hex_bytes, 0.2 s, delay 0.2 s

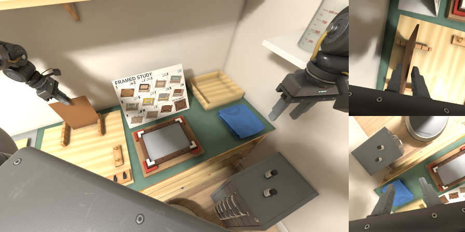R 296 306 243, 0 100 0, -100 0 -8, 50. L -546 536 516, 29 95 11, 36 0 -93, 20. Base. Head 20 52. Camera 768, 0 79 62, 100 0 0

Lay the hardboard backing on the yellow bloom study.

8008008008008008008A8800800800800800800FFF800800800800800
